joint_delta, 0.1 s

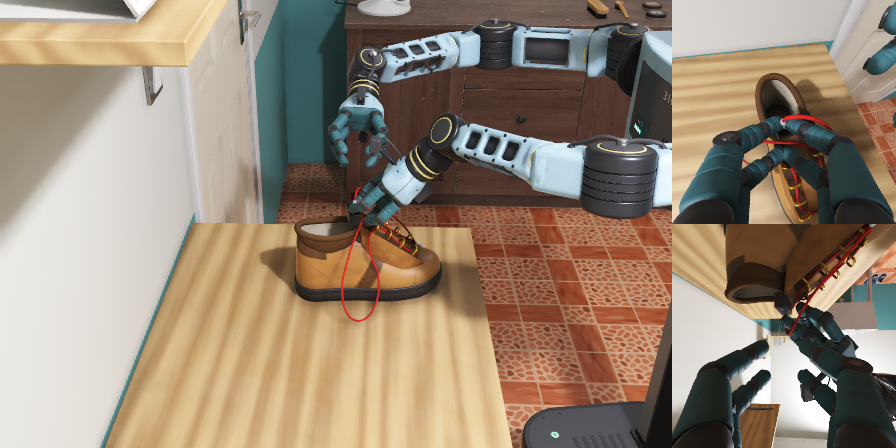R joints 85 37 -85 63 -34 56 17, 636 -77 247, 19 89 -41, -98 21 0, 30, tips 18 -23 131, 19 23 131, -19 23 131, -19 -23 131. L joints 97 23 -103 88 -119 51 -30, 633 4 175, 63 -25 -73, -34 -94 3, 0, tips 19 8 129, 19 -8 130, -19 -5 129, -19 5 129. Torso joints 672. Base. Camera 798 1208 875, -8 -85 -51, -100 10 0

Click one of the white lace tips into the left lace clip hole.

R500498500496500502499501i500500500m500500500r500500500 L495495498491500496497500t500475484i500538470m500534472r500466472 B500500500
